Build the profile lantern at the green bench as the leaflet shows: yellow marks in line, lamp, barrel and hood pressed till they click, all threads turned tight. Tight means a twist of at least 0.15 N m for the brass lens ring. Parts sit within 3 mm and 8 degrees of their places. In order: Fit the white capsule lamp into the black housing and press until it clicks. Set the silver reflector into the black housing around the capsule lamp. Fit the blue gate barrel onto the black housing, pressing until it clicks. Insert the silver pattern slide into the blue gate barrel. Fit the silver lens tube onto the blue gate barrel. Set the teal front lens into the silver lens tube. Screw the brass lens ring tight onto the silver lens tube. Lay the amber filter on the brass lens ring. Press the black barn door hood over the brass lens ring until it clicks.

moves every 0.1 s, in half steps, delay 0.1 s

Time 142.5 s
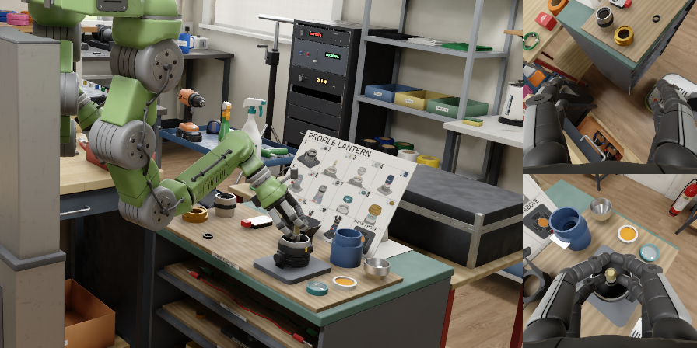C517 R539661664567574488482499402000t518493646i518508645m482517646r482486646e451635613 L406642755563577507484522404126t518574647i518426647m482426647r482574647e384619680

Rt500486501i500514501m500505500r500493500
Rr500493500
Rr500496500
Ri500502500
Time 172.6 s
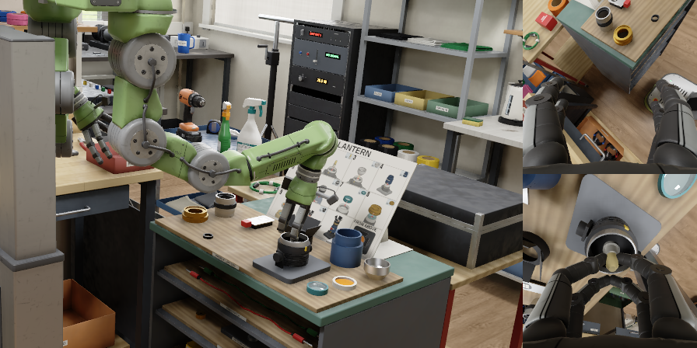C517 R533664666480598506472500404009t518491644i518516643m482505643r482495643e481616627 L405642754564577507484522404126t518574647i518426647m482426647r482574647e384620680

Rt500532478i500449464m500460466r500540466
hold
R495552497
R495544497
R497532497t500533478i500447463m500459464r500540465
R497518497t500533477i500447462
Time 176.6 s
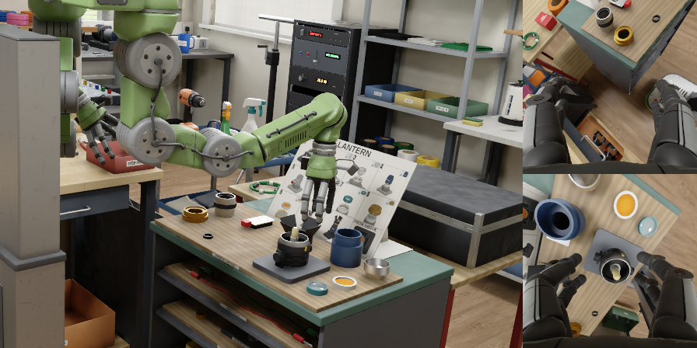C517 R552650664503600494466495406078t518453646i518547646m482547647r482453647e485607631 L406642755563577507484522404126t518574647i518426647m482426647r482574647e384620680

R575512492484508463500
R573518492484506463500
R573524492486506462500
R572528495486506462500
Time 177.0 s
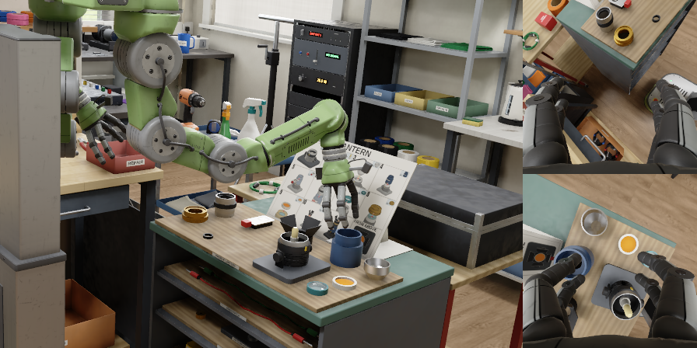C517 R568652663526595483460494409079t518452646i518547646m482547647r482452647e488611634 L406642755563577507484522404126t518574647i518426647m482426647r482574647e384620680

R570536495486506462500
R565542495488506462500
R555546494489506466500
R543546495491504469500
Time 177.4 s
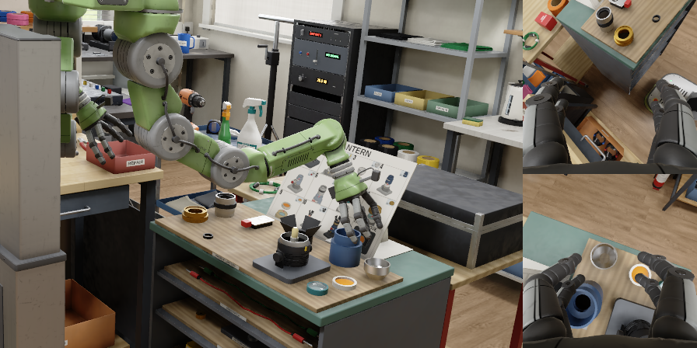C517 R583660662547584473454497411079t518452646i518547646m482547647r482452647e489615637 L406642755563577507484522404126t518574647i518426647m482426647r482574647e384620680

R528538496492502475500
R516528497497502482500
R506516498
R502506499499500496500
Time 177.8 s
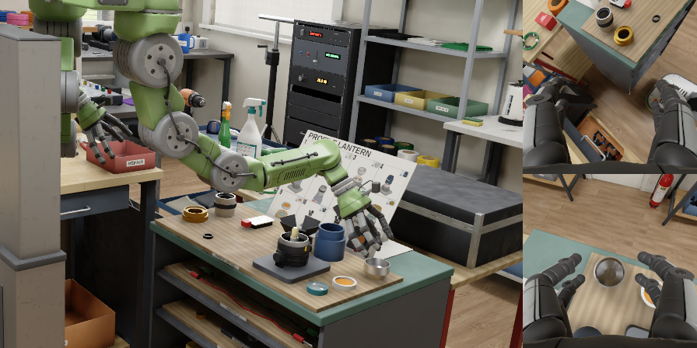C517 R589667661558575468452500412079t518452646i518547646m482547647r482452647e489618638 L406642755563577507484522404126t518574647i518426647m482426647r482574647e384620680

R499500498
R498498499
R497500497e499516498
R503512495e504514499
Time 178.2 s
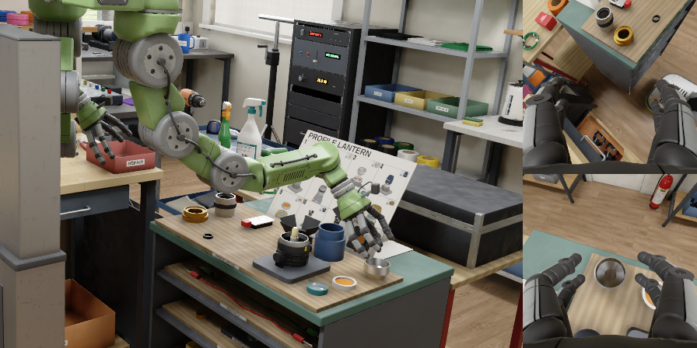C517 R589667661559574468452500412079t518452646i518547646m482547647r482452647e489619638 L406642755563577507484522404126t518574647i518426647m482426647r482574647e384620680

R508526493
R512534492
R512540490
R510532493
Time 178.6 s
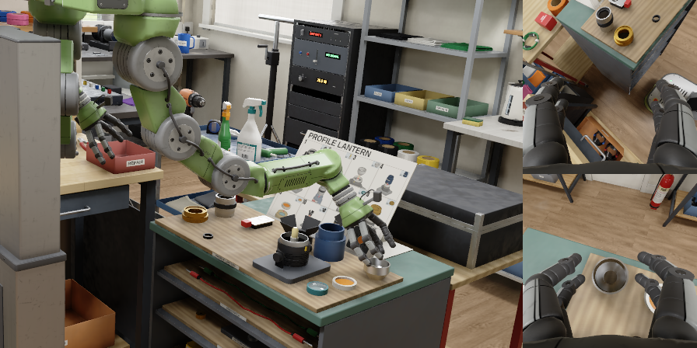C517 R591673660559574467452500412079t518452646i518547646m482547647r482452647e490620638 L406642755563577507484522404126t518574647i518426647m482426647r482574647e384620680

R506520494502498499500
R501510496
hold
R498500499
